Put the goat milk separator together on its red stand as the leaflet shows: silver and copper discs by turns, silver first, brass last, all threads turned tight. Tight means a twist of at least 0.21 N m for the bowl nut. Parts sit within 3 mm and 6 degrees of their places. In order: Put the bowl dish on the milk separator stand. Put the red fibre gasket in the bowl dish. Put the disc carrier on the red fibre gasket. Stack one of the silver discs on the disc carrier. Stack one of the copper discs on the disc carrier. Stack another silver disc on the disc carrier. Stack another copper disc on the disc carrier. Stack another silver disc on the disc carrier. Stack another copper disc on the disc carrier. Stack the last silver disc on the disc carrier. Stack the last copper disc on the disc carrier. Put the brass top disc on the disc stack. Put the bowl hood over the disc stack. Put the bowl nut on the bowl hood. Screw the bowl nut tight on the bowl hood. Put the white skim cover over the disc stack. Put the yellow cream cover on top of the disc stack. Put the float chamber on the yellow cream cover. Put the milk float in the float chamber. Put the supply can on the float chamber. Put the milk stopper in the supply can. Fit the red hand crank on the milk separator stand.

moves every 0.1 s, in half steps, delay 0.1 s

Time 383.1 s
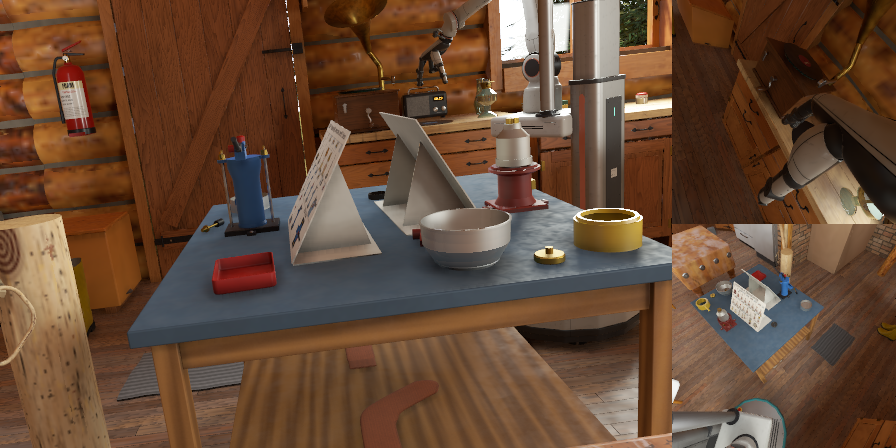C514 R623515975500600500443500582135t521487676i533641679m509646678r486557594l470555585e700422867

B500500419
B500500421
B500500420
B500500425
B500500427
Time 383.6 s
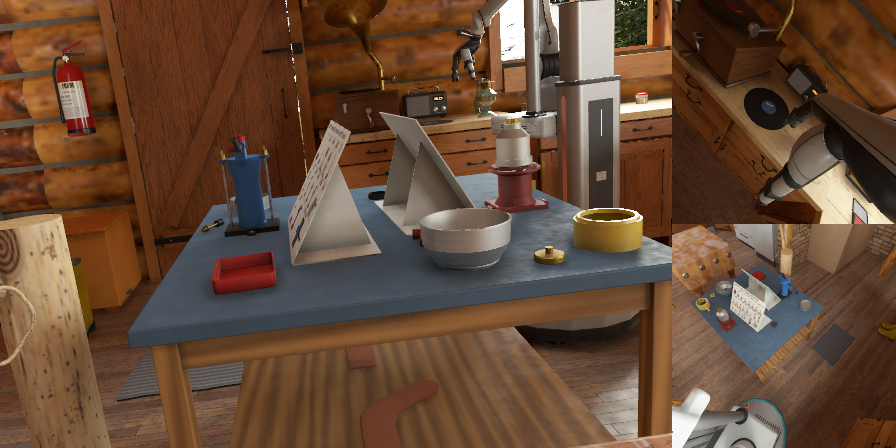C514 R662515995500600500467500594135t521487676i533641679m509646678r486557594l470555585e706422870

B500500429
B500500435
B500500438
B500500440
B500500446
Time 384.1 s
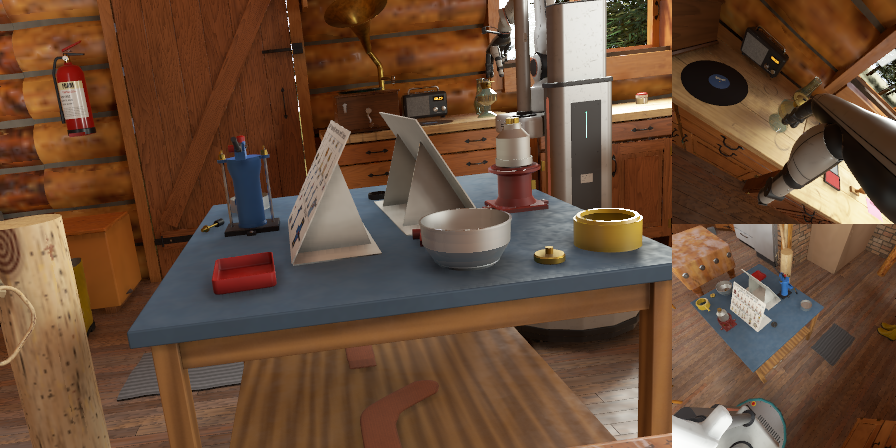C514 R706515999500600500495500600135t521487676i533641679m509646678r486557594l470555585e714422872

B500500449
B500500455
B500500459
B500500465
B500500470
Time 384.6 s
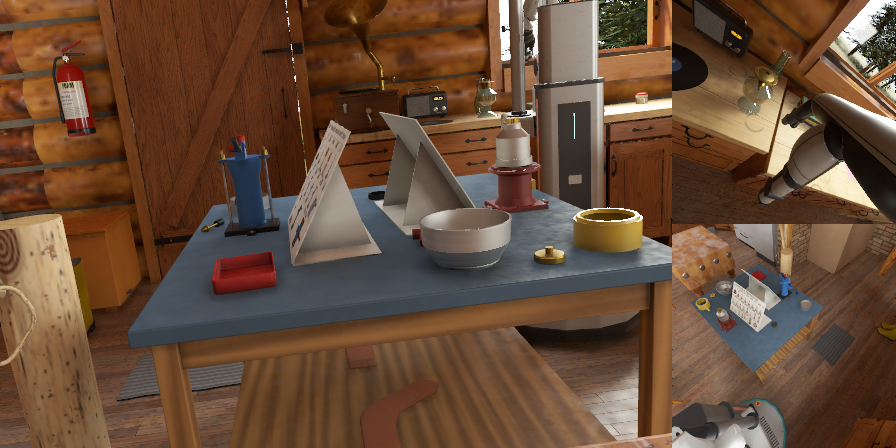C514 R733515999500600500512500599135t521487676i533641679m509646678r486557594l470555585e719422872

B500500475
B500500480
B500500486
B500500492
hold
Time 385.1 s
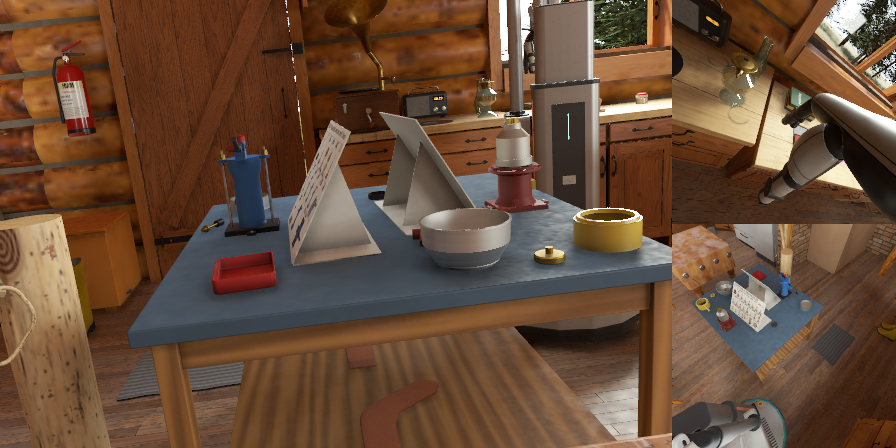C514 R743515999500600500518500598135t521487676i533641679m509646678r486557594l470555585e720422871

hold
hold
E506500
E521500
E543500
E568500
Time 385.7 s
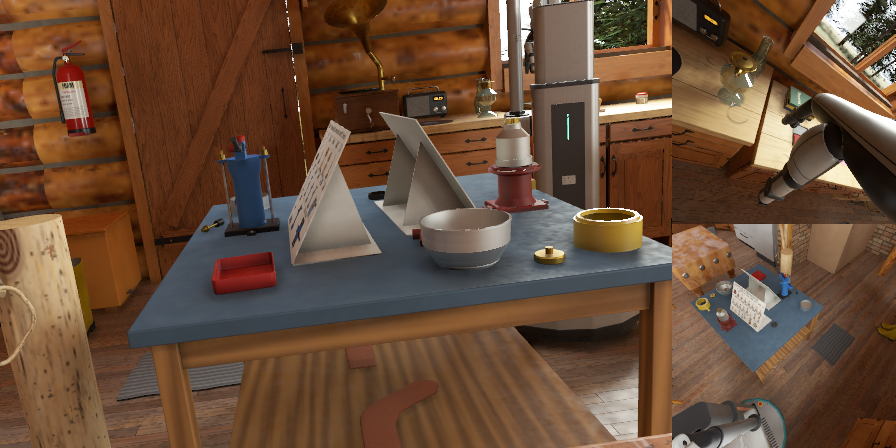C514 R743515999500600500518500598135t521487676i533641679m509646678r486557594l470555585e721422871

E592500
E615500
E635500
E651500
E664500
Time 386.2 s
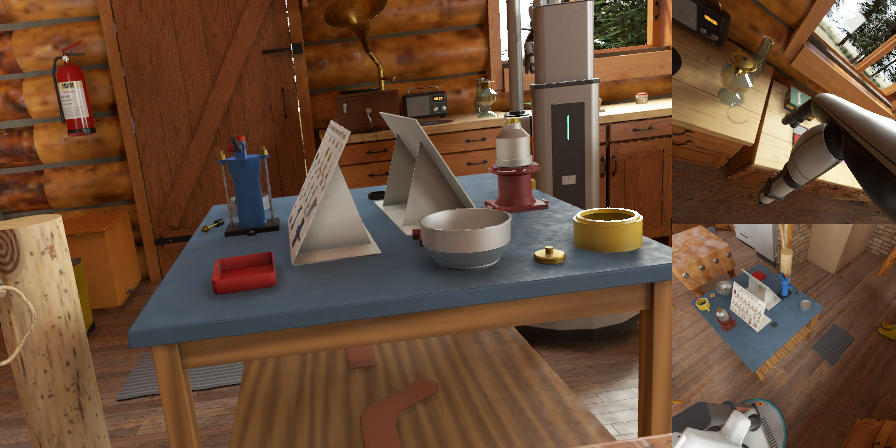C514 R743515999500600500518500598135t521487676i533641679m509646678r486557594l470555585e721422871

E673500
E678500
E679500
E677500
E670500
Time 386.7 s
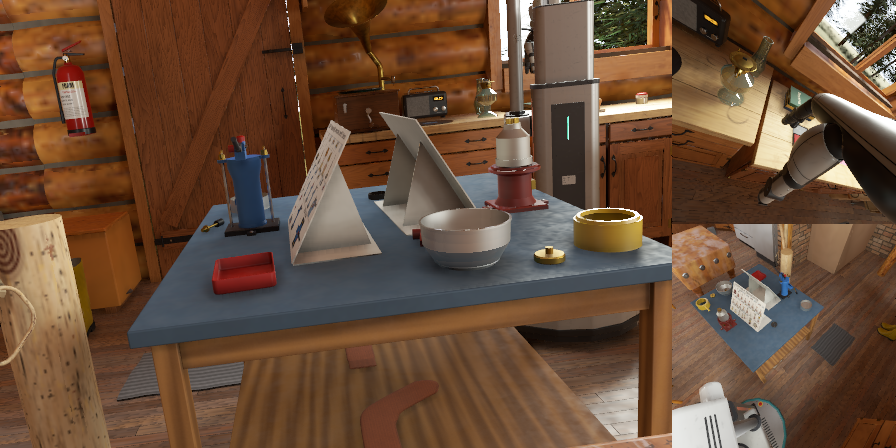C514 R743515999500600500518500598135t521487676i533641679m509646678r486557594l470555585e721422871

E657500
E642501
E624501
E603500
E579500
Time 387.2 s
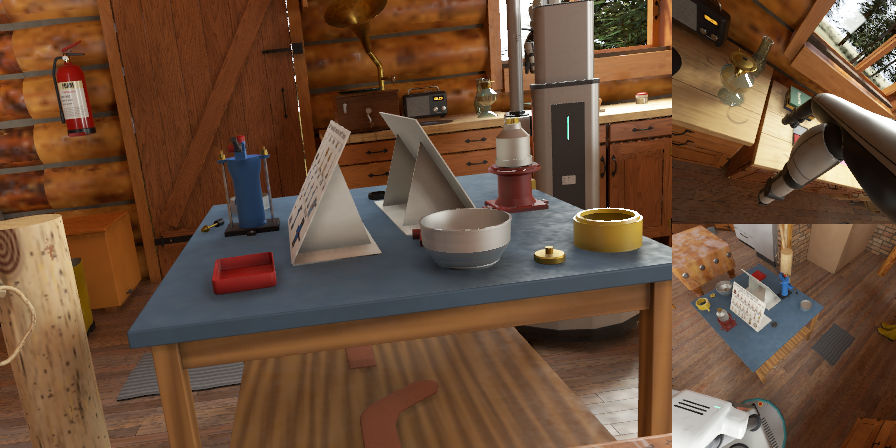C514 R743515999500600500518500598135t521487676i533641679m509646678r486557594l470555585e721422871

E553500
hold
hold
hold
hold
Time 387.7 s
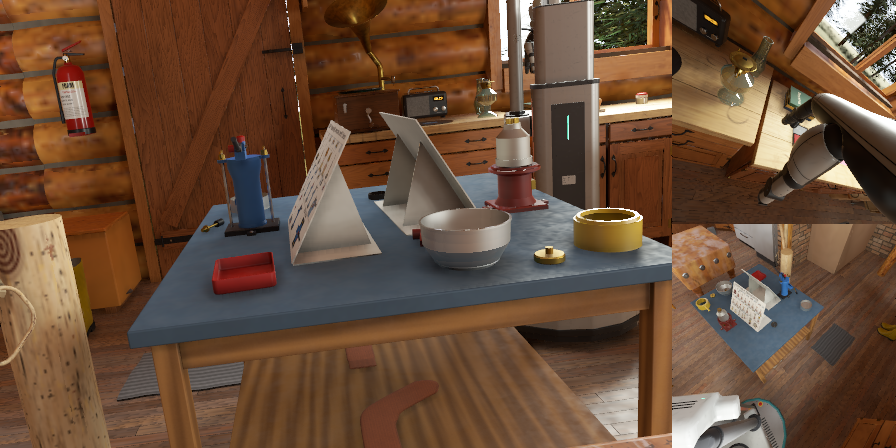C514 R743515999500600500518500598135t521487676i533641679m509646678r486557594l470555585e721422871

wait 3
B500500501
B500500506
B500500514
B500500523
B500500532
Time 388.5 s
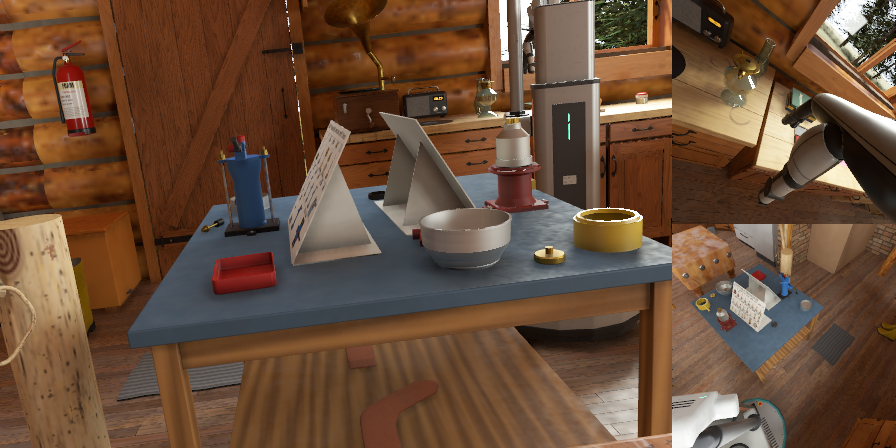C514 R740515999500600500516500599135t521487676i533641679m509646678r486557594l470555585e720422871

B500500539
B500500546
B500500554
B500500560
B500500565
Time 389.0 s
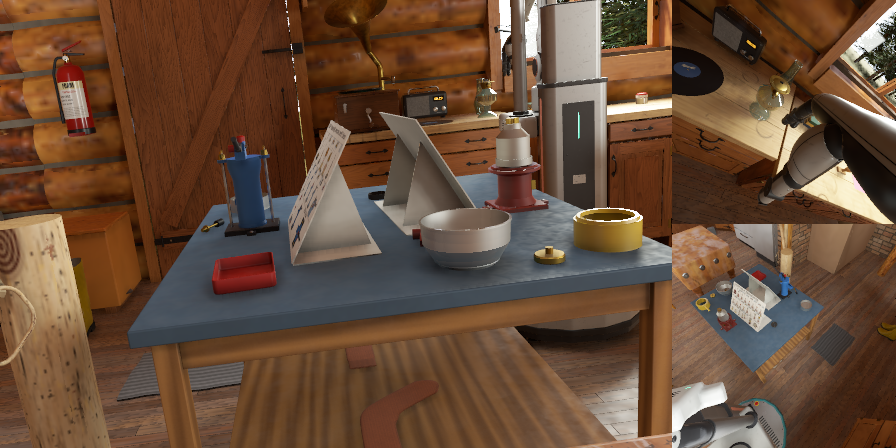C514 R715515999500600500500500600135t521487676i533641679m509646678r486557594l470555585e716422872

B500500570
B500500575
B500500578
B500500580
B500500581
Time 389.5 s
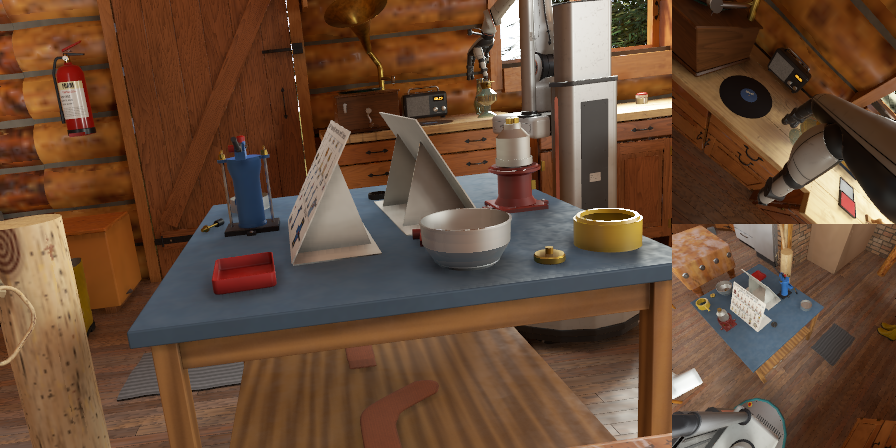C514 R667515997500600500470500595135t521487676i533641679m509646678r486557594l470555585e707422871

B500500582
B500500581
B500500578
B500500579
B500500573
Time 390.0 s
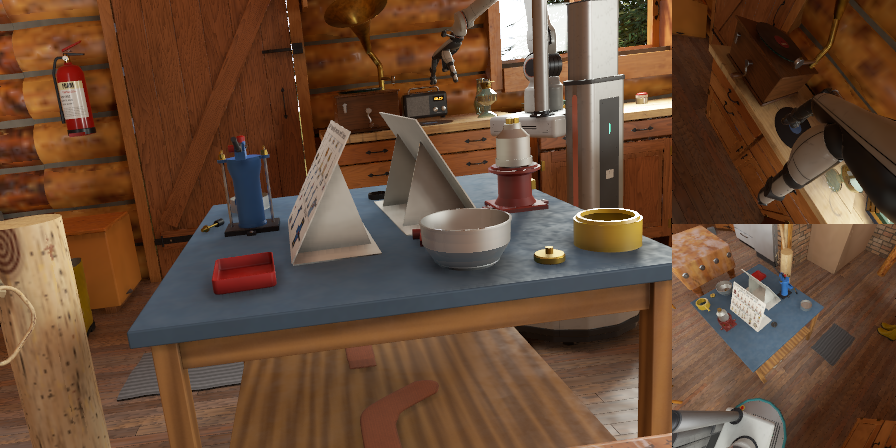C514 R627515978500600500445500584135t521487676i533641679m509646678r486557594l470555585e701422868

B500500568
B500500565
B500500559
B500500552
B500500545
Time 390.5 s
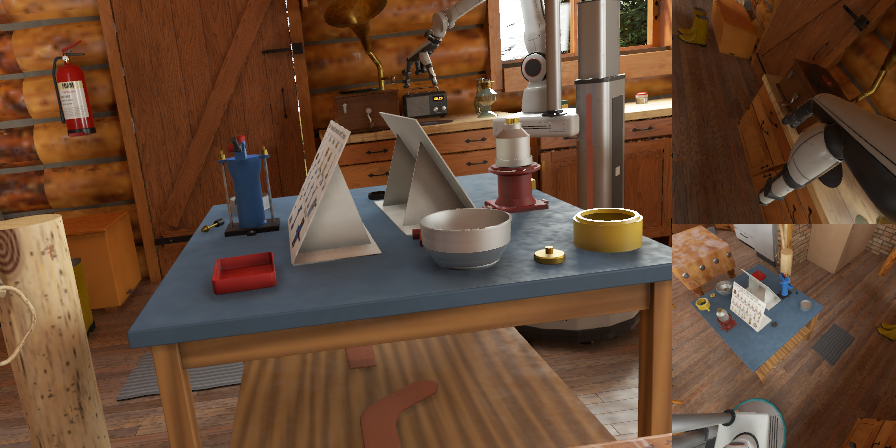C514 R594515948500600500424500565135t521487676i533641679m509646678r486557594l470555585e695422863

B500500538
B500500529
B500500521
B500500512
B500500505
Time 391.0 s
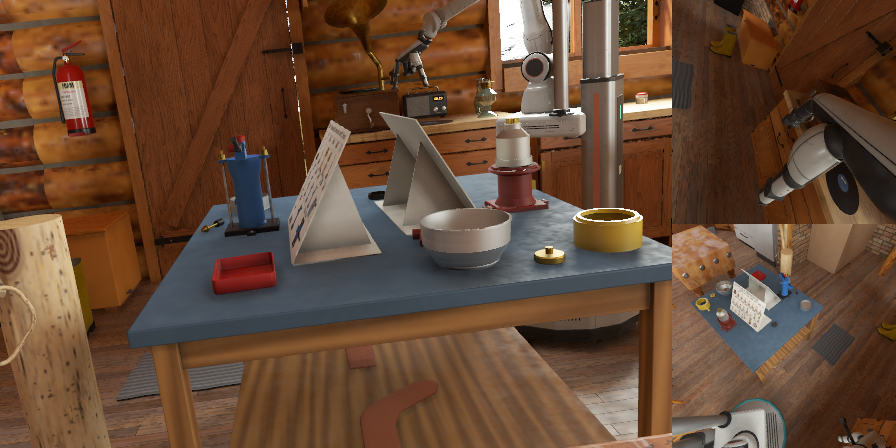C514 R583515933500600500417500556135t521487676i533641679m509646678r486557594l470555585e693422860

B502498505
B505495512
B508491519
B512488527
B515485534
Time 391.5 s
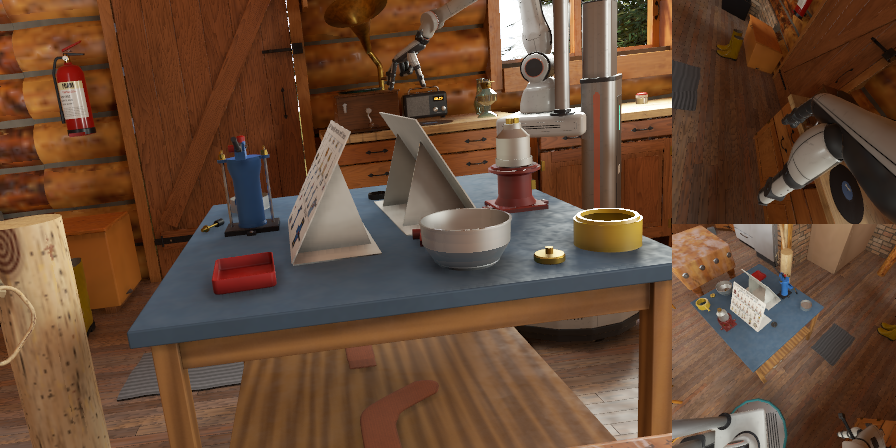C514 R578515931500600500415500552135t521487676i533641679m509646678r486557594l470555585e692422864

B518482541
B520479547
B523477554
B525475559
B528473564
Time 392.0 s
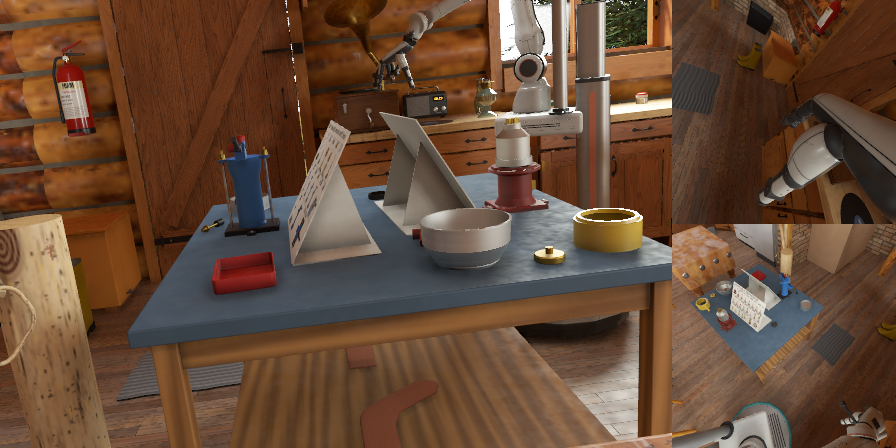C514 R561515920500600500407500536135t521487676i533641679m509646678r486557594l470555585e684422875

B530471569
B532470573
B534468576
B535467580
B536466581
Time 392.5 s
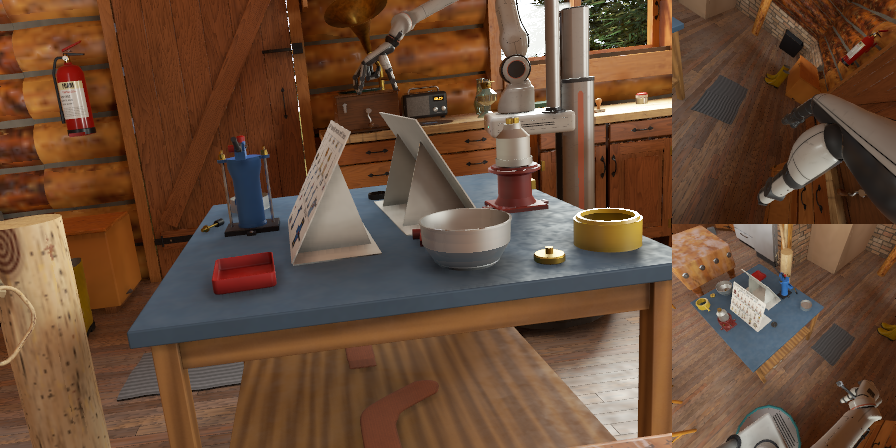C514 R540515898500600500400500509135t521487676i533641679m509646678r486557594l470555585e670422889

B536466582
B537466584
B537466583
B536466583
B534467579
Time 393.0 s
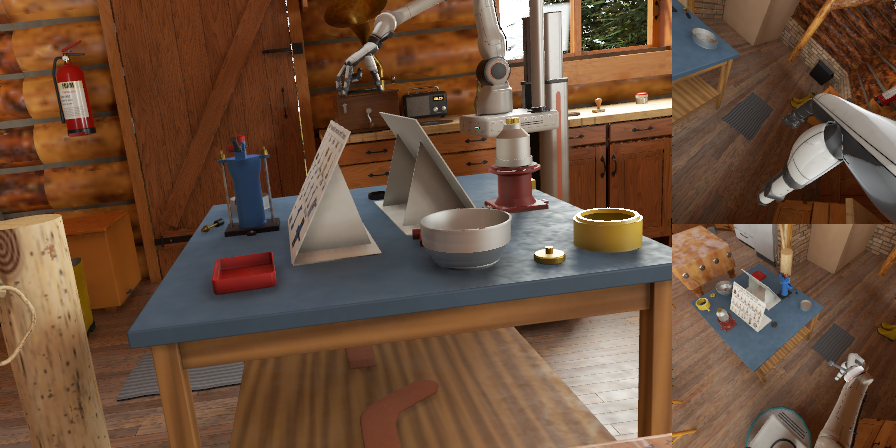C514 R523515867500600500403500478135t521487676i533641679m509646678r486557594l470555585e650422898

B534468578
B533469574
B531470570
B530471568
B527474562
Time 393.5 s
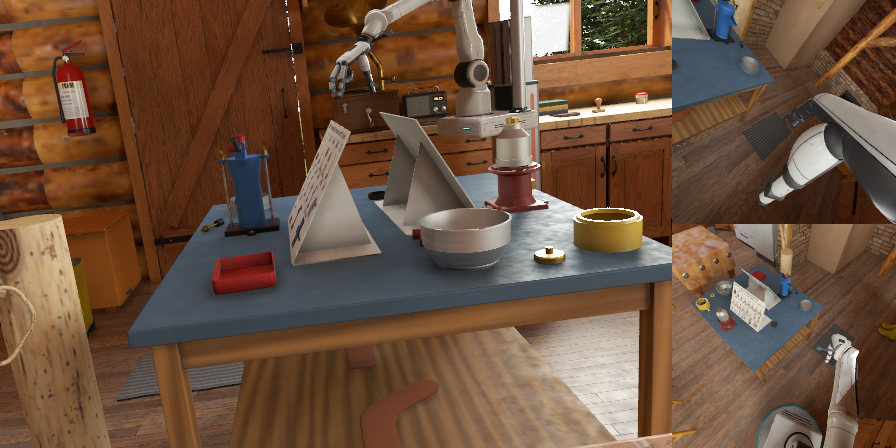C514 R518515836500600500413500451135t521487676i533641679m509646678r486557594l470555585e631422902

B524476557
B521479550
B519482544
B517484539
B513486531
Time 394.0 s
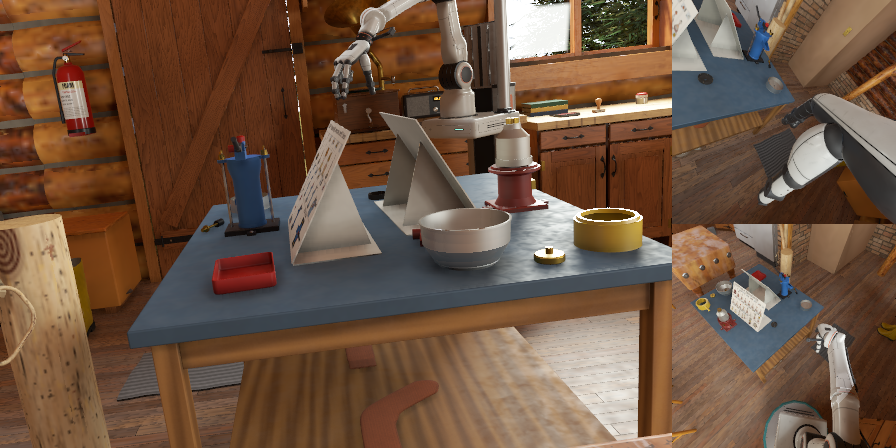C514 R519515813500600500424500435135t521487676i533641679m509646678r486557594l470555585e618422900

B509489523
B506493516
B504497509
hold
hold
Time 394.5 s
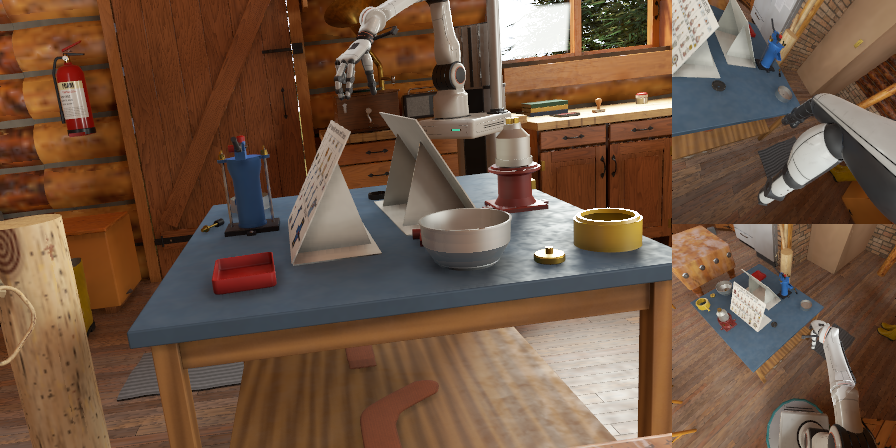C514 R521515806500600500429500430135t521487676i533641679m509646678r486557594l470555585e614422900

hold
hold
E499500
E490500
E473500
E450500
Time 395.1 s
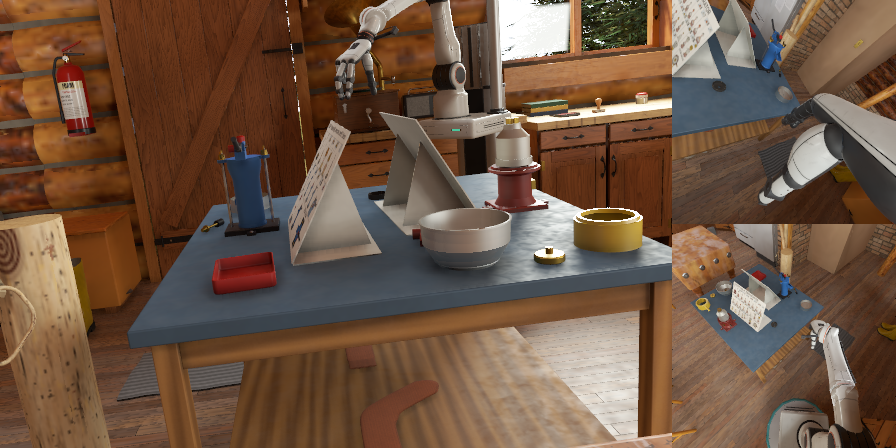C514 R521515806500600500429500430135t521487676i533641679m509646678r486557594l470555585e615422900

E425500
E401500
E379500
E360500
E345500
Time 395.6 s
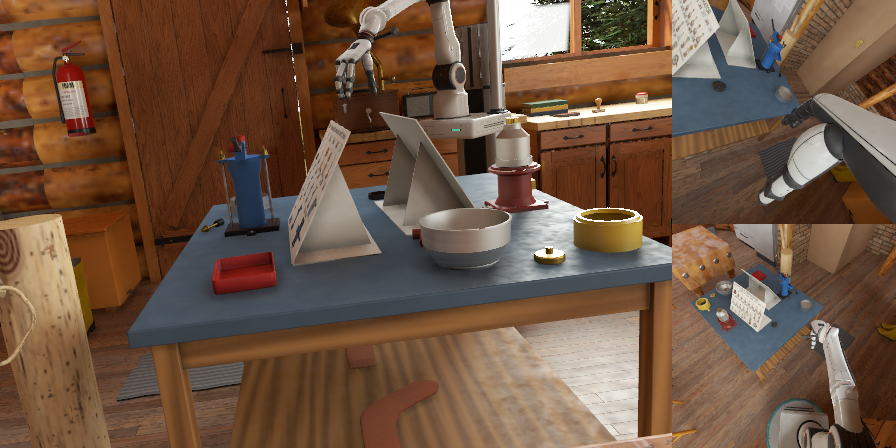C514 R521515806500600500429500430135t521487676i533641679m509646678r486557594l470555585e615422900

E333500
E325500
E321500
E322500
E327499
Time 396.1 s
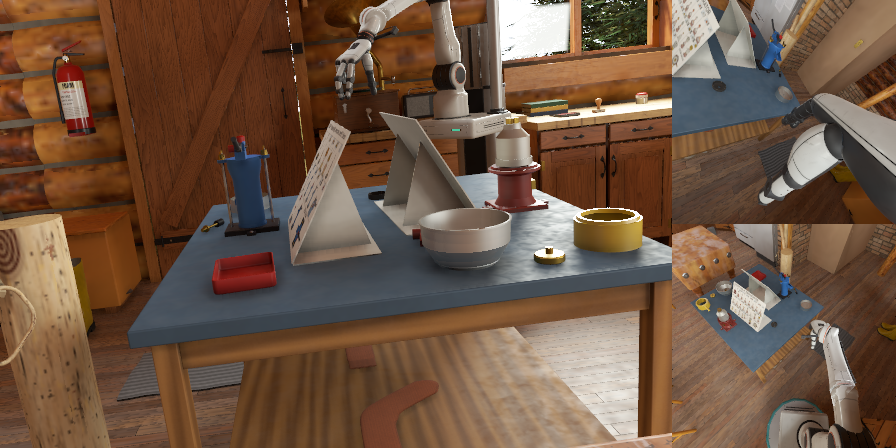C514 R521515806500600500429500430135t521487676i533641679m509646678r486557594l470555585e615422900

E334499
E346500
E362500
E382500
E405500
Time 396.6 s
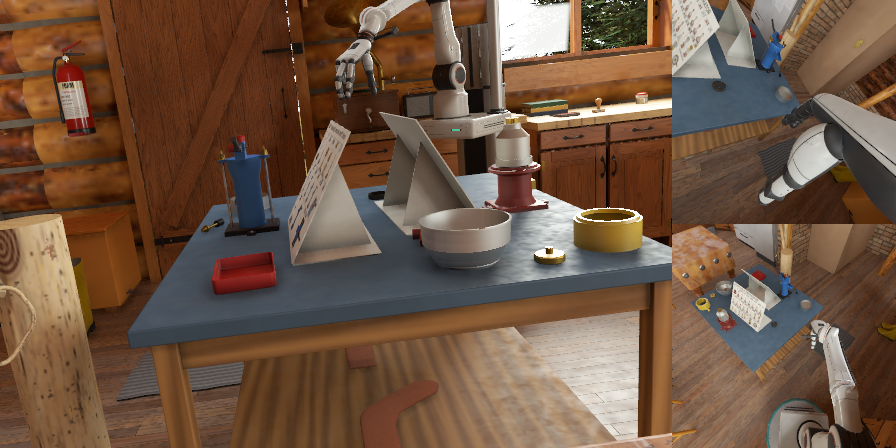C514 R521515806500600500429500430135t521487676i533641679m509646678r486557594l470555585e615422900

E429500
E456500
hold
hold
hold
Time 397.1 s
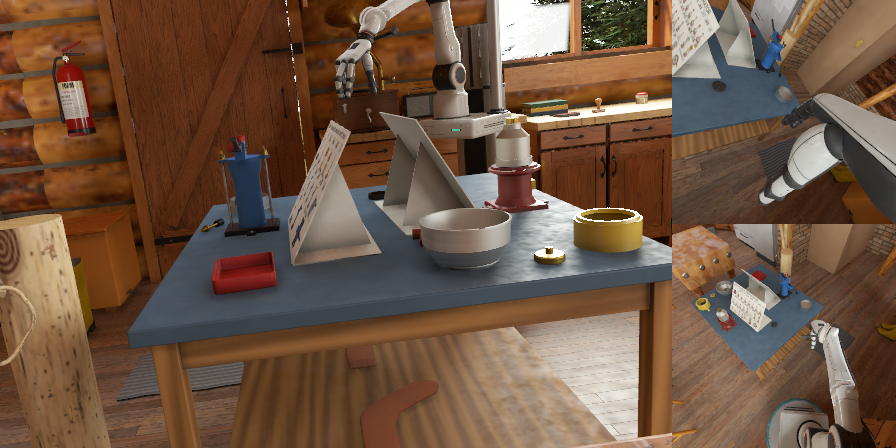C514 R521515806500600500429500430135t521487676i533641679m509646678r486557594l470555585e615422900

hold
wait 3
R501500502
R501506502e500506500
R501512502e500514500
R501518502e500522500
